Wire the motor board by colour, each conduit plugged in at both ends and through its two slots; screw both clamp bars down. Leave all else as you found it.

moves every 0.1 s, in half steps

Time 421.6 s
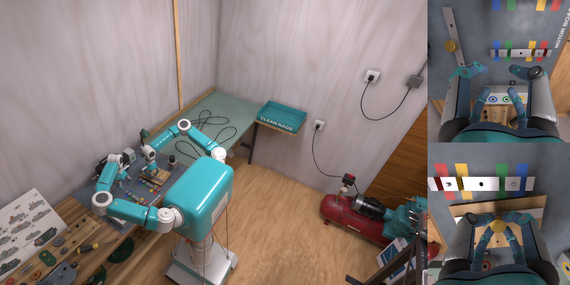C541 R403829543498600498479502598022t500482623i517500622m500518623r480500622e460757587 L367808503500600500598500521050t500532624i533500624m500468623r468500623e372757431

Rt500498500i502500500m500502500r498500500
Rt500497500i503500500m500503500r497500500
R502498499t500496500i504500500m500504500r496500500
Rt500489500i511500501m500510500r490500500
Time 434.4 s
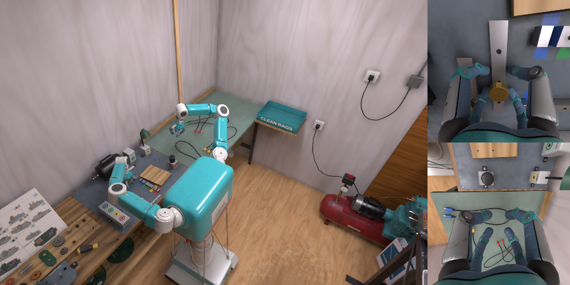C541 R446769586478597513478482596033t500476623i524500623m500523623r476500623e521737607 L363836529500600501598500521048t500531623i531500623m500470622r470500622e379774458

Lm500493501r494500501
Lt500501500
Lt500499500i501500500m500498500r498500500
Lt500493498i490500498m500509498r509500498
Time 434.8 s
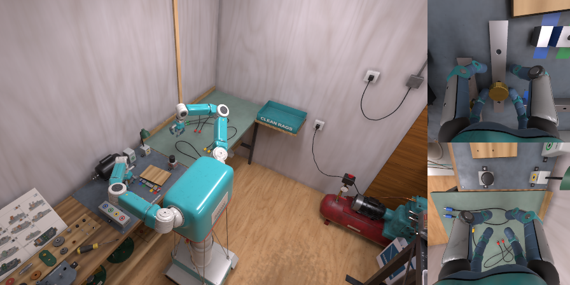C541 R446769586478597513478483596033t500476623i524500623m500523623r476500623e521737607 L363836529500600501598500521054t500533623i535500623m500465623r466500623e379774458

Lt500487496i481500495m500519495r518500495
Lt500483494i475500491m500525491r525500491
Lt500505502i504500502m500496502r496500502
Lt500510503i511500504m500489504r489500504
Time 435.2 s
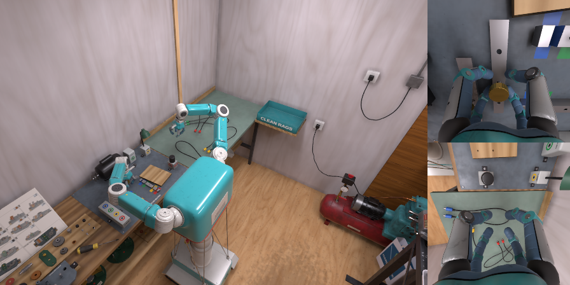C541 R446769586478597513478483596033t500476623i524500623m500523623r476500623e521737607 L363837529500600501598500521032t500523621i522500620m500478620r478500620e379775458

Lt500512503i513500504m500487504r487500504
Lt500509502i508500502
L501486497t500502500i505500501m500494501r494500501
L501468497t500498500
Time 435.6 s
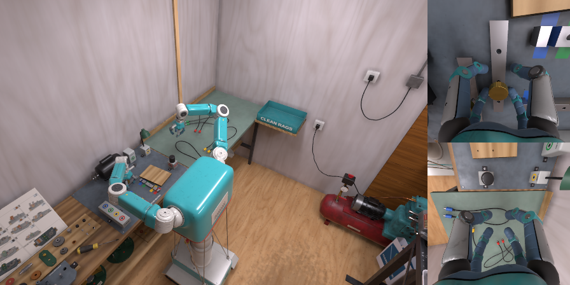C541 R446769586478597513478483596033t500476623i524500623m500523623r476500623e521737607 L363836529500600501598500521055t500535624i533500624m500466624r466500624e379774458

L500446500i500500499m500501500r500500499
L502434499i497500499m500503499r503500499
L503426486t500494499i493500499m500506499r506500499
L505422469501500502500t500494500i495500500m500506500r510500500
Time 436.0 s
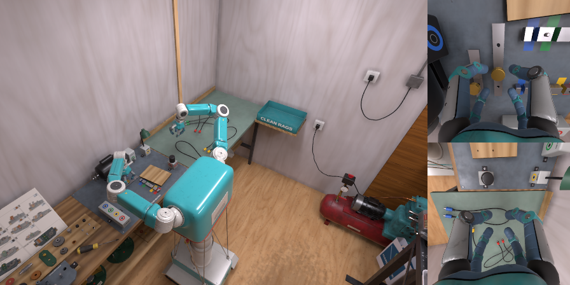C541 R446769586478597513478483596033t500476623i524500623m500523623r476500623e521737607 L363825529500600501598500521051t500532624i533500623m500467623r467500623e379767456

L506426448501500506500t500494500i495500500m500505500r505500500
L509432429502498508500t500495500i495500500m500505500r505500500
L510434419504498507500t500499500i497500500m500503500r501500500
L511434417504500507500t500494498i492500498m500508498r508500498
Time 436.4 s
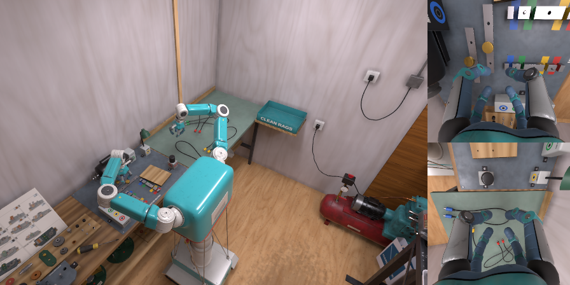C541 R446769586478597513478483596033t500476623i524500623m500523623r476500623e521737607 L365808514495600503597504522038t500524623i526500623m500473623r474500623e374757440

L512434418504500507500t500499500i499500500m500501500r501500500
L513434420504498507500t500493498i491500497m500509497r509500497
L510436419504498507500t500502501i501500501m500500501r499500501
L510434419503500505500
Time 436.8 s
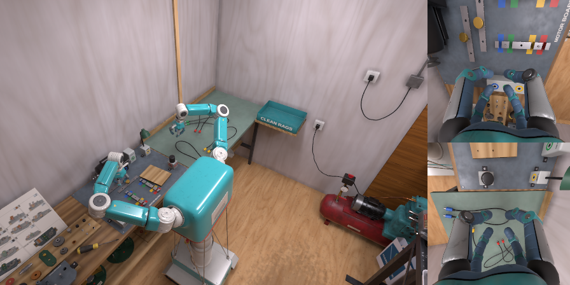C541 R446769586478597513478483596033t500476623i524500623m500523623r476500623e521737607 L367794496489599507597509523028t500520622i520500622m500479622r479500622e374749420

L511436417503500505500
L512434418502498508500
L512434418502498508500m500499500e527472421
L510436419504498507500e532476421
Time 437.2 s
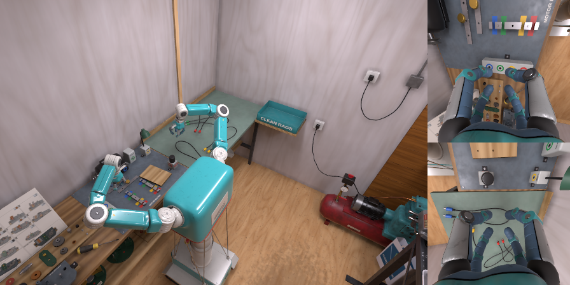C541 R446769586478597513478483596033t500476623i524500623m500523623r476500623e521737607 L369780478484598510596514524033t500524623i523500623m500477623r476500623e378743402

L510436419504498507500
L511438421503500505500
L508454444502500503500
L505480476
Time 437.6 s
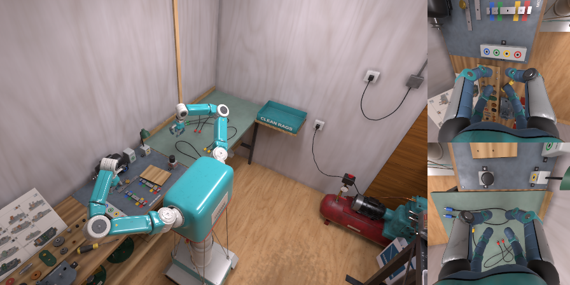C541 R446769586478597513478482596033t500476623i524500623m500523623r476500623e521737607 L371768462479597513595517525034t500524623i523500623m500477623r476500623e385741388

L501494497
hold
hold
hold
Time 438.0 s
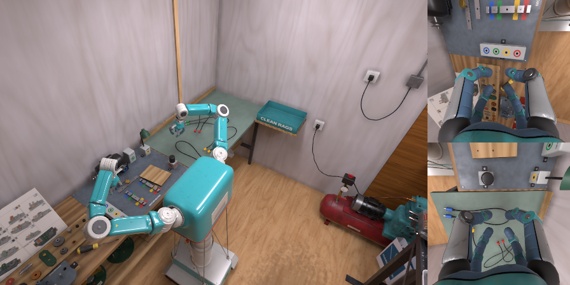C541 R446769586478597513478483596033t500476623i524500623m500523623r476500623e521737607 L371767462479597513595517525034t500524623i523500623m500476623r476500623e385741387

B500500501
B499500508
B497500519
L504496495 B494500531
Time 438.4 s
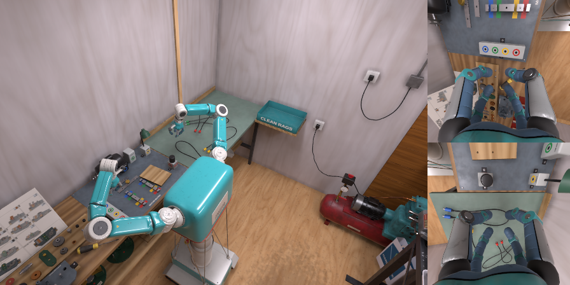C541 R443769585478597512475483595033t500476623i524500623m500523623r476500623e519737607 L372767459479597512595517527034t500524623i523500623m500476623r476500623e388741385

R503496496 L503496494 B493501541
B491503550
B490503560
R499498498 L502498499 B489505569
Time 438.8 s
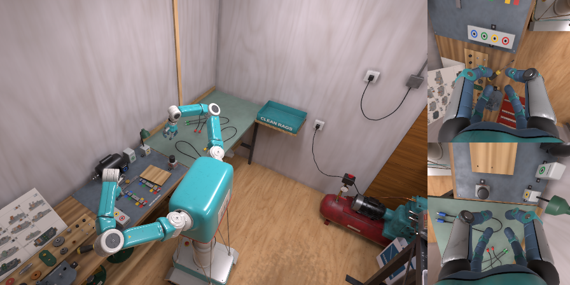C541 R434769578477597509464483592033t500476623i524500623m500523623r476500623e503737609 L378767444478597509591517538034t500524623i523500623m500476623r476500623e406741370

B488506575
L502498499 B487508582
B488510588
R500498498 L500498498500498500500 B488511592
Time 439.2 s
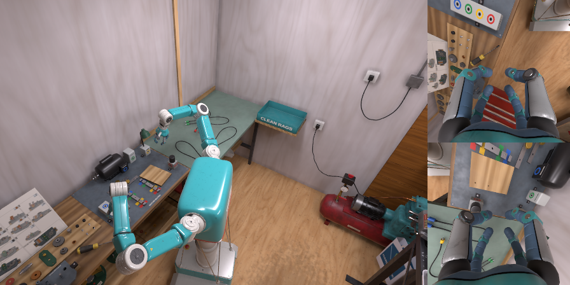C541 R421769564475597505448482583033t500476623i524500623m500523623r476500623e482737608 L392767422476597505582517555034t500524623i523500623m500476623r476500623e433741354

B488513593
B489515591
B491517589
B493518582
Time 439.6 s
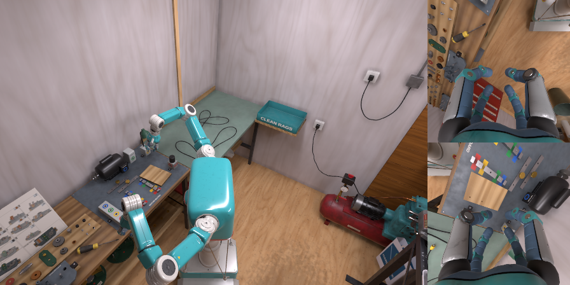C541 R408768544475597499430482569033t500476623i524500623m500523623r476500623e461737602 L412767399476597499567517572034t500524623i523500623m500476623r476500623e463741344

B495520570
L500498502 B496521554
B498523537
R502498502 L498498502 B499524525
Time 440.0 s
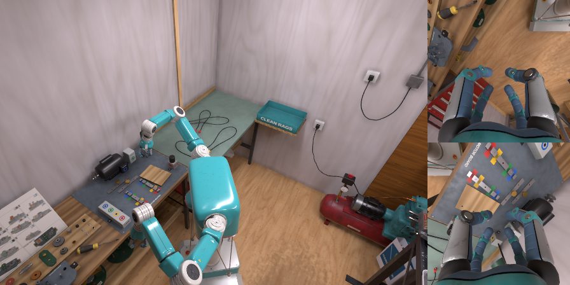C541 R401769532475597496422482559033t500476623i524500623m500523623r476500623e444737595 L424767388476597496557517581034t500524623i523500623m500476623r476500623e484741340

L498498500 B498525506
R501498504 L499498504498502500500 B490526491
B479526480
R512494504 L510494503500500502500 B467523483
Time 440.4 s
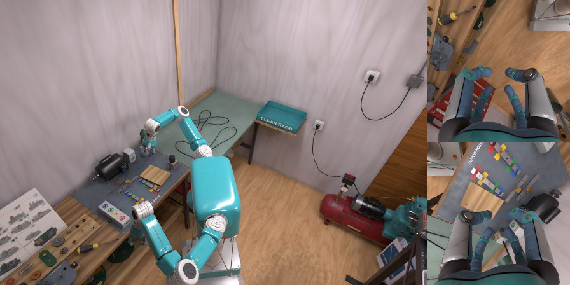C541 R406769535476597497424483562033t500476623i524500623m500523623r476500623e457737599 L423768392477597497560517578034t500524623i523500623m500476623r476500623e480741342

R508494499 B457521477
R504496500 B449519467
L502496502 B443517458
B439514453
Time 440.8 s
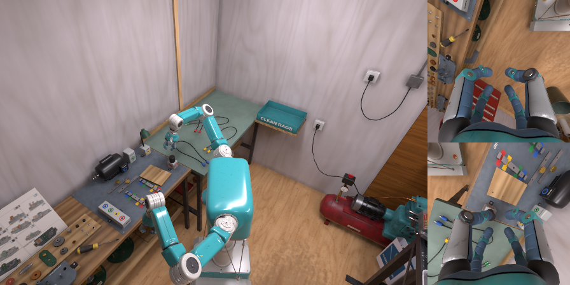C541 R438769550475597500434483573033t500476623i524500623m500523623r476500623e500737606 L433767405476597501571517568034t500524623i523500623m500476623r476500623e481741348

R502498500 B436511449
L502498500 B435508449
B438504450
B442503447
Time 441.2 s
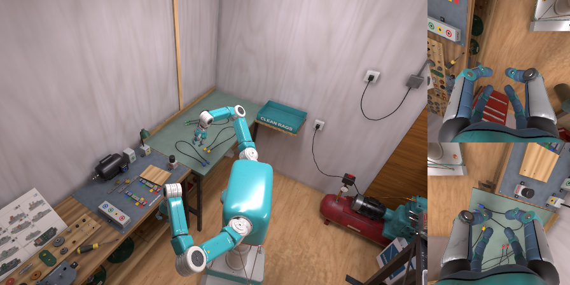C541 R489769563475597506451482586033t500476623i524500623m500523623r476500623e555737604 L452767423476597506584518551034t500524623i523500623m500476623r476500623e486741356

B449501448
B456500454
B465499460
B476498468
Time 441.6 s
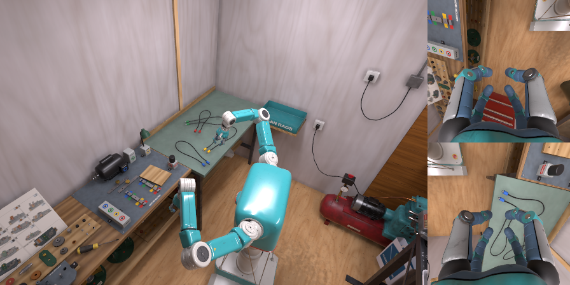C541 R522768566476597509464482591033t500476623i524500623m500523623r476500623e593737598 L466767432477597509590518539034t500524623i523500623m500476623r476500623e491741361

B487497480
hold
R494498501 L497500497
R499496498
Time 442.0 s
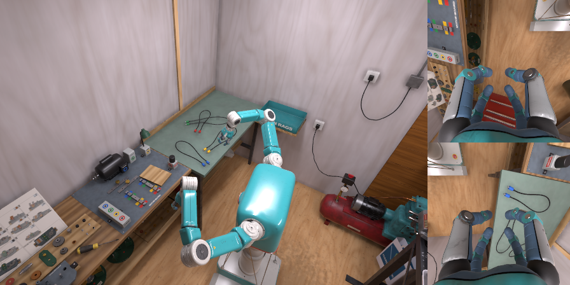C541 R527769567477597510467483593033t500476623i524500623m500523623r476500623e600737596 L468768435478597510592517536034t500524623i523500623m500476623r476500623e491741362

hold
hold
hold
hold
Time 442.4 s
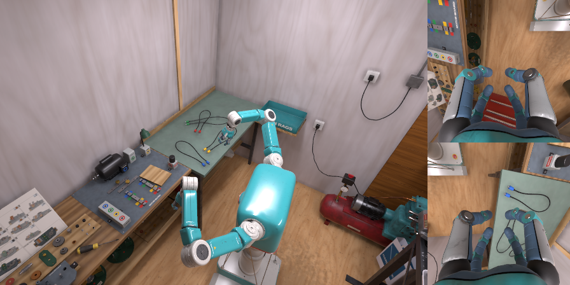C541 R528769567477597510467482593033t500476623i524500623m500523623r476500623e600737596 L468767435478597510592517536034t500524623i523500623m500476623r476500623e490741362

hold
hold
B501500496
B507500485
